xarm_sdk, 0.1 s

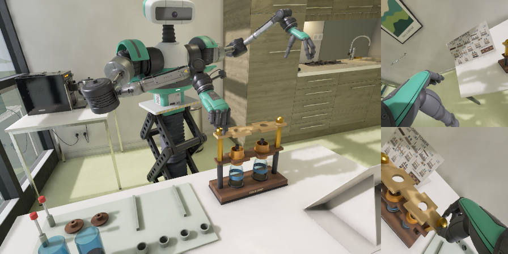R 474 -113 1017, 0 0 -100, 100 -9 0, 10, tips 17 29 125, 16 65 126, 7 44 70, -10 40 62, -22 40 56. L 410 489 1205, 0 0 -100, -100 1 0, 96, tips 15 12 123, 21 -106 124, 4 -106 125, -13 -107 122, -28 -104 102. Base. Camera 952 -597 1309, -74 55 -38, 62 79 -5
right.set_servo_cartesian([473.7, -112.7, 1017.0, -179.9, 0.0, 84.8])
right.set_gripper_position(92)
right.move_thumb(16.6, 28.6, 124.9)
right.move_index(16.3, 64.5, 125.8)
right.move_middle(6.5, 43.6, 70.1)
right.move_ring(-9.7, 40.2, 62.2)
right.move_little(-22.0, 40.1, 55.9)
left.set_servo_cartesian([410.4, 489.1, 1205.3, 179.7, 0.0, -90.5])
left.set_gripper_position(850)
left.move_thumb(15.1, 12.0, 123.1)
left.move_index(21.1, -105.7, 124.2)
left.move_middle(4.0, -106.2, 125.3)
left.move_ring(-12.5, -106.9, 121.6)
left.move_little(-28.1, -104.4, 102.2)
base.move(0.0, 0.0, 0.0)

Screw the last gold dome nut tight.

right.set_servo_cartesian([473.5, -112.5, 1017.3, -179.8, 0.0, 84.7])
right.set_gripper_position(144)
right.move_thumb(16.5, 24.5, 124.9)
right.move_index(14.8, 69.7, 125.8)
right.move_middle(6.5, 43.5, 69.7)
right.move_ring(-9.8, 40.2, 61.7)
right.move_little(-21.8, 40.1, 55.5)
left.set_servo_cartesian([410.3, 489.3, 1205.2, 179.7, 0.0, -90.5])
